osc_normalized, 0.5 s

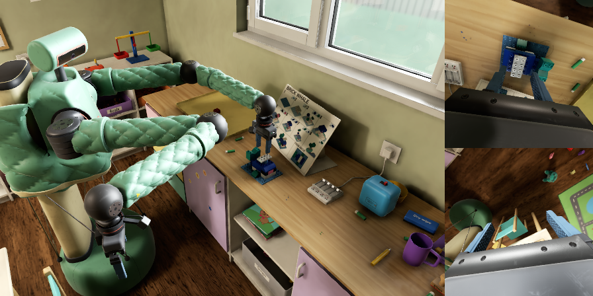R 259 -764 958, 0 0 -100, 0 -100 0, 110. L 850 -273 872, 0 0 -100, -36 93 0, 52. Camera 420 -1374 1712, 18 79 -58, 97 -24 -3

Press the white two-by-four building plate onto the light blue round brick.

[-0.001, 0.000, 0.000, 0.000, 0.000, 0.000, -1.00, -0.263, -0.096, 0.412, 0.000, 0.000, 0.000, 0.06]
